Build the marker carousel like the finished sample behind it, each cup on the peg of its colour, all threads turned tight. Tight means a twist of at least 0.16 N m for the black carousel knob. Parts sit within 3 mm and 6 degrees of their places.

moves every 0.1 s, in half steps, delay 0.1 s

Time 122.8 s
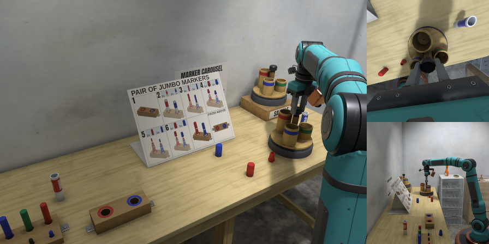C529 R609631502500600500593500536035

hold
R498498498500514500500
hold
hold
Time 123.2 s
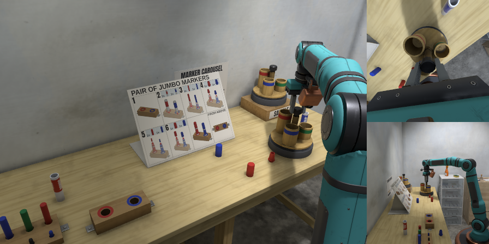C529 R609631502500600500600500500035

hold
R498498498500500500510
hold
hold
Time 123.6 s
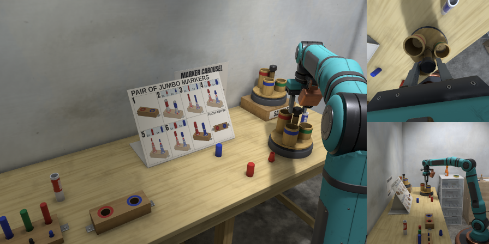C529 R609631502500600500600500499045

hold
R500496498500492500500
R500496498500454500500
R500496498500408500500
R500496496500370500500
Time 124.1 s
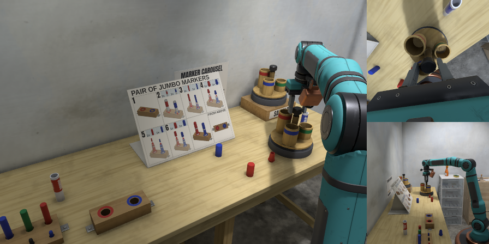C529 R609631502500600500600500510045

R501496496500354500500
R499498497500348500500
R499498497501348498500
R499498499501346499500
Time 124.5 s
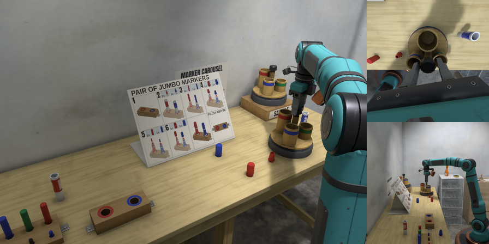C529 R609631502500600499565500576045

R499496496502346499500
R498496496500346500500
R499496496500346500500
R500496498500346500500
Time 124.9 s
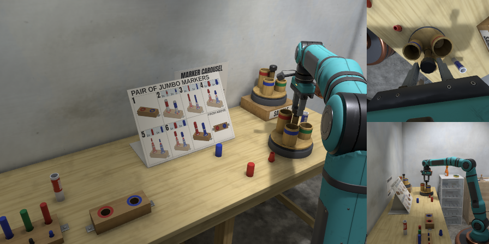C529 R609631502500600500487500599045

R500496498500346500500
R499496497500348500500
R500498497500348500500
R500498497500348500500
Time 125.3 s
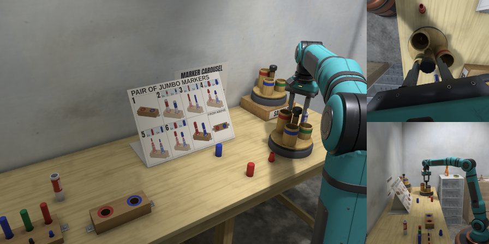C529 R609631502500600500418500558045

R501498497500346500500
R499496498500346500500
R500496498500346500500
R498496498500346500500
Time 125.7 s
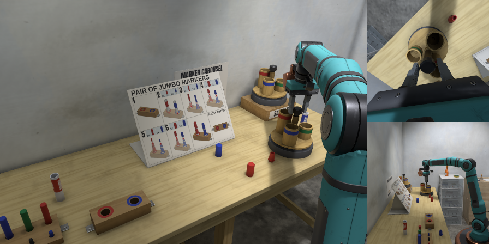C529 R609631502501600500402501479045

R499498497500346500500
R499498497500346500500
R500498497500346500500
R500496497498348501500
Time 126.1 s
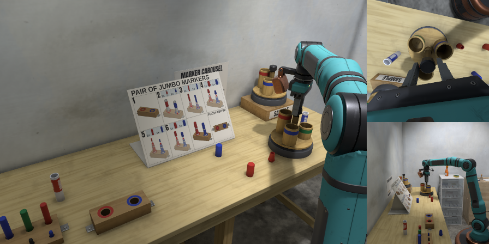C529 R609631502501600500450501413045

R500496496498354501500
R500496498500394500500
R500498498500438500500
hold
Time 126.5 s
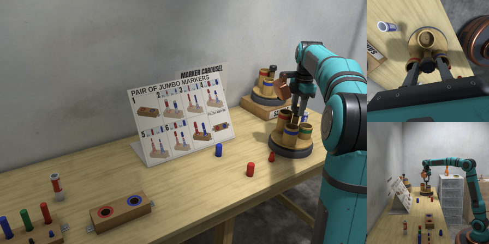C529 R609631502500600500520500402045

hold
R499496498
hold
R499496496500500500460
R499496496500500500460
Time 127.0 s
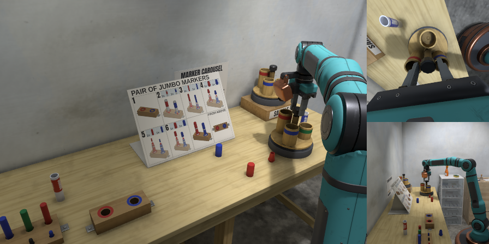C529 R609631502500600500525500403045

R499498496500500500464
hold
R499498498500524500500
R499498498500568500500
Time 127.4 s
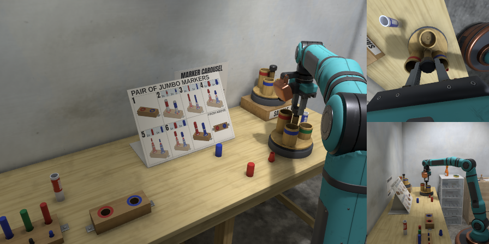C529 R609631502500600500525500403034

R499498498500612500500
R500498498500640500500
R500498498500650500500
R499498496500652500500
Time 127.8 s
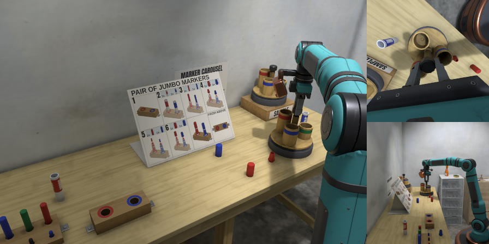C529 R609631502500600500470500405034

R498498496500652500500
R499498496500654500500
R498498496500654500500
R499498497500654500500
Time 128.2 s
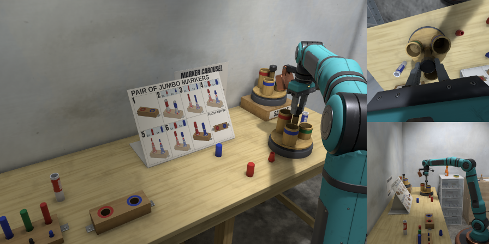C529 R609631502500600500410500457034

R499498496500654500500
R499498496500654500500
R498498496502654500500
R499498496500652500500
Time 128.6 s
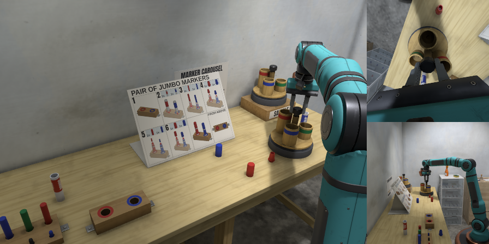C529 R609631502500600500408500538034

R498498496500652500500
R497498497500652500500
R498498496500654500500
R497498496502654501500
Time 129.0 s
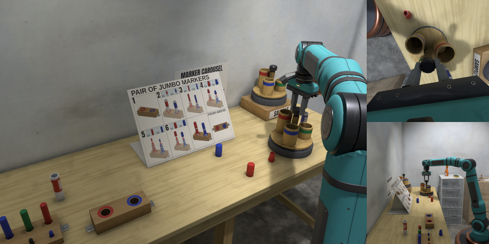C529 R609631502500600500465500594034

R499498498502654501500
R498498498502654500500
R498498498500654500500
R497498497500654500500
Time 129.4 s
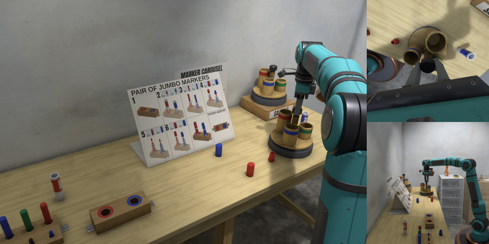C529 R609631502500600500546500589034

R498498497500654500500
R499498499501654501500
R498498499502628501500
R499498497502584501500
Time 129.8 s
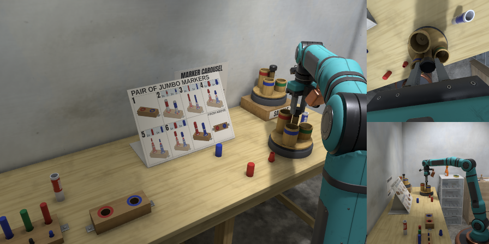C529 R609631502500600500596500526034

hold
hold
hold
hold
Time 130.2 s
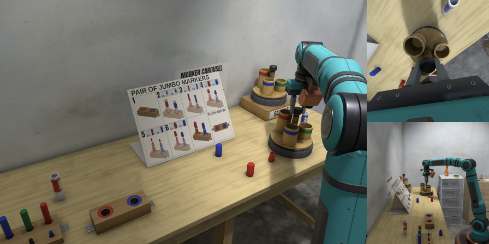C529 R609631502500600500600500500034

R498498498500500500511
hold
hold
hold
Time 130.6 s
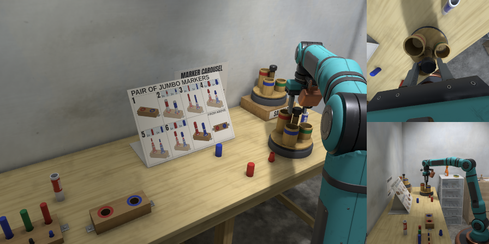C529 R609631502500600500600500500045

R500496498502494500500
R500496498502454500500
R500496498500410500500
R500496496500372500500
R500498498500354500500
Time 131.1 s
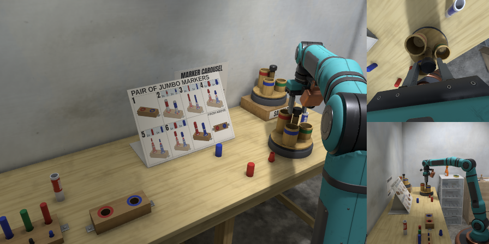C529 R609631502500600500598500518045

R499498497501348498500
R499498497501346498500
R499496496501346499500
R499496496500348500500
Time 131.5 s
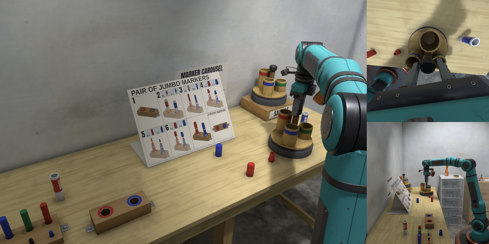C529 R609631502500600500556500583045

R498496496500348500500
R500496498500348500500
R500496498500346500500
R500496498500346500500
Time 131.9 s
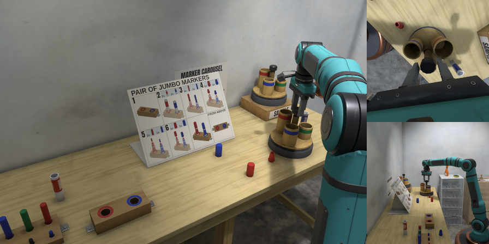C529 R609631502500600500477500597045

R499498497500346500500
R500498497500348500500
R499498496500348500500
R501496497500348500500
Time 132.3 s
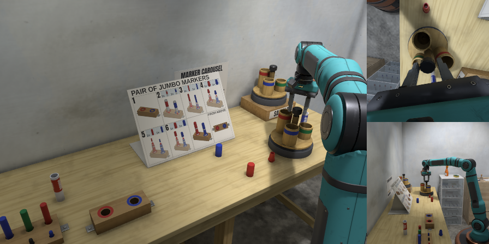C529 R609631502500600500413500549045

R499496498500346500500
R500496498500346500500
R498498498500346500500
R499498497500348500500
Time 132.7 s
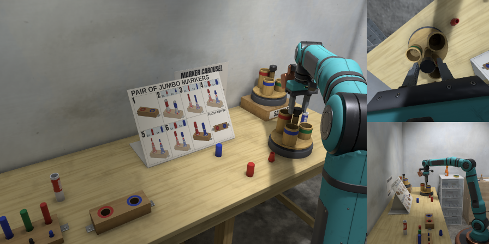C529 R609631502501600500405501469045

R499496497499348502500
R500496497499348501500
R500496497500346500500
R501498497500354500500
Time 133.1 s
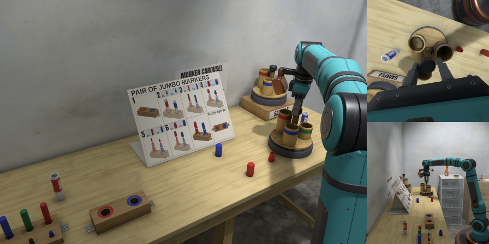C529 R609631502500600500458500409045

R499498496500392500500
R500496498500438500500
hold
R498496498
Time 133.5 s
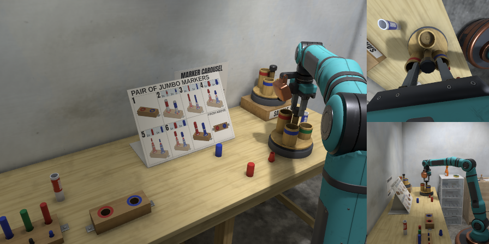C529 R609631502500600500522500402045

hold
hold
R499498498500500500460
R500498498500500500460
R500496498500500500460
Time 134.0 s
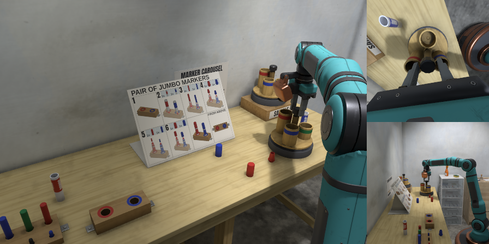C529 R609631502500600500525500403042

R500496498500500500490
R500496498500524500490
R500498498500568500490
R500498498500612500500
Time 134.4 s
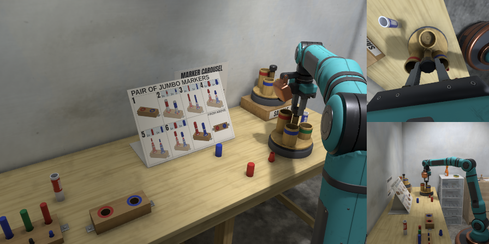C529 R609631502500600500520500402035

R500498498500640500500
R500498498500650500500
R499498496500652500500
R500498496500654500500
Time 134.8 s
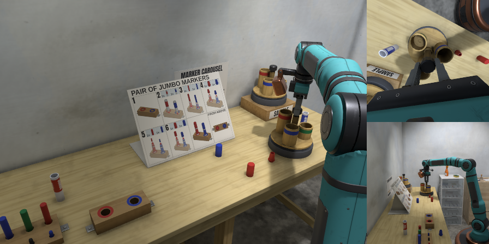C529 R609631502500600500451500413035

R499498496500654500500
R500498497501654501500
R500498496502652501500
R499498496502652501500
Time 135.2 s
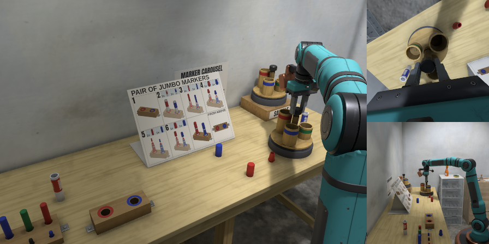C529 R609631502500600500403500477035

R499498496500652500500
R498498496500654500500
R499498496500654500500
R498498496500654500500
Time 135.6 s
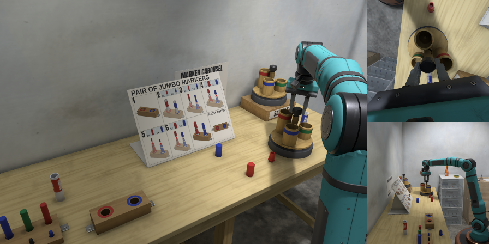C529 R609631502500600500417500556035

R497498497500654500500
R498498496500654500500
R497498496500654500500
R497498497502652500500
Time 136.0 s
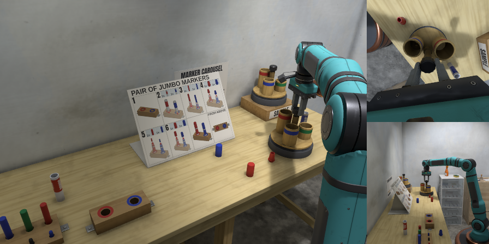C529 R609631502500600500486500599035

R498498498500652500500
R498498498500652500500
R497498497500654500500
R496498498502654499500
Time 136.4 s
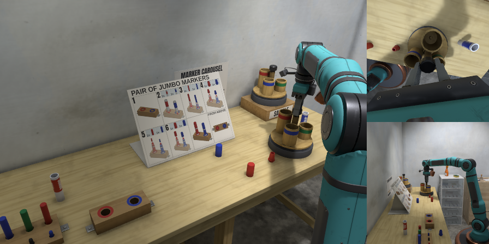C529 R609631502500600500563500578035

R497498497501654499500
R498498499500628500500
R498498499500584500500
hold
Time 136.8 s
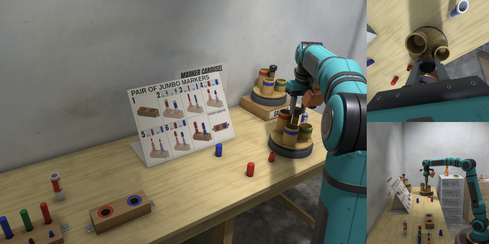C529 R609631502500600500599500511035

R498498500502514500500
hold
hold
hold
